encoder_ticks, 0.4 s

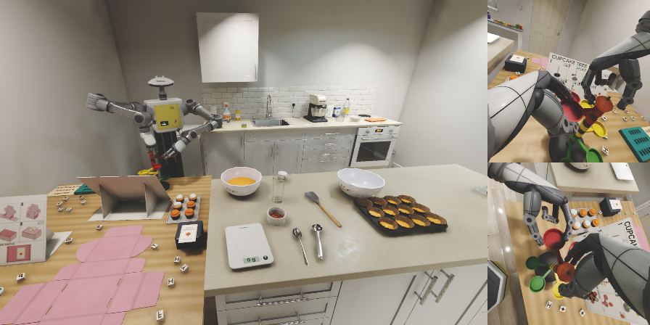R joints 99 70 -99 110 96 -65 44, 613 -274 283, -44 -11 -89, 87 21 -45, 50, tips 13 18 134, 25 84 135, 7 84 135, -11 44 71. L joints 72 29 -75 92 66 -22 79, 651 -196 254, -35 -74 -57, -90 43 -1, 48, tips 13 -17 134, 26 -79 135, 7 -83 135, -11 -47 60. Torso joints 772. Base. Camera 2029 -486 779, -75 51 -41, 57 82 -1
3174,2847,920,3303,3145,1314,2553,50,13,18,134,25,84,135,7,84,135,-11,44,71,2870,2373,1193,3096,2797,1803,2942,48,13,-17,134,26,-79,135,7,-83,135,-11,-47,60,772,0,0,2048

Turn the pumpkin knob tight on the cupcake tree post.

3140,2830,986,3274,3241,1305,1963,50,13,18,134,25,84,135,7,83,135,-11,44,70,2875,2373,1189,3094,2809,1799,2940,33,12,-29,132,24,-77,135,8,-74,133,-11,-46,61,772,0,0,2048
